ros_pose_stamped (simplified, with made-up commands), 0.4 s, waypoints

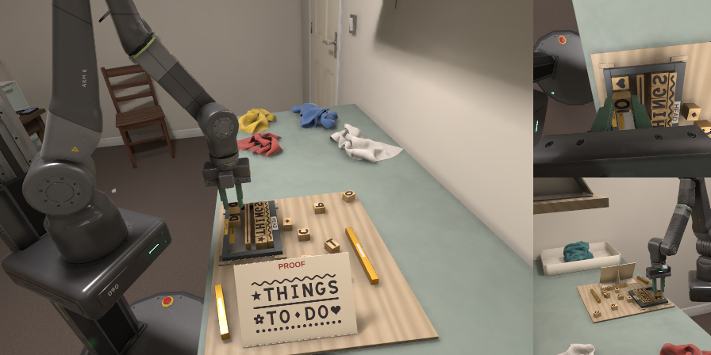R 323 217 67, 0 0 -100, 89 45 0, 28. Base. Camera 681 -294 519, -38 76 -53, 92 39 -9
pose: {position: {x: 0.3232, y: 0.2168, z: 0.0669}, orientation: {x: -0.523, y: -0.853, z: -0.001, w: 0.002}}
gripper: {position: 0.0276}
base: {forward: 0.0000, left: 0.0000, turn_left: 0.000}

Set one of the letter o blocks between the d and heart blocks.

pose: {position: {x: 0.3232, y: 0.2168, z: 0.0423}, orientation: {x: -0.523, y: -0.853, z: 0.003, w: -0.002}}
gripper: {position: 0.0254}
